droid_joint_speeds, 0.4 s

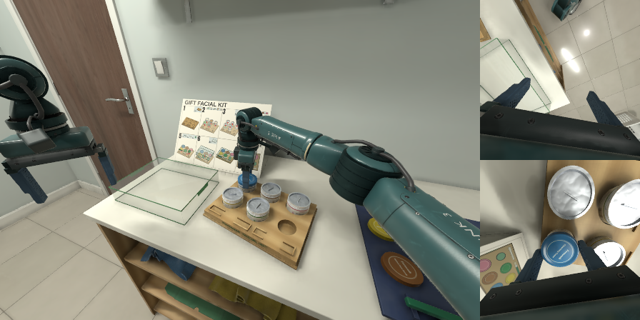R joints 92 0 -84 42 -94 95 143, 595 -20 59, 2 0 -100, -98 18 -2, 68. L joints 143 65 -125 105 -67 99 -115, 398 350 175, 0 0 -100, -50 87 0, 110. Torso joints 247. Base. Camera 118 1 401, 87 1 -49, 1 -100 0

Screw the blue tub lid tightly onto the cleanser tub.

[0.00, 0.00, 0.00, 0.01, 0.00, 0.02, 0.77, 0.29, 0.01, 0.01, 0.00, 0.02, 0.00, 0.01, 0.01, 0.00, 0.001, 0.000, 0.000, 0.000]
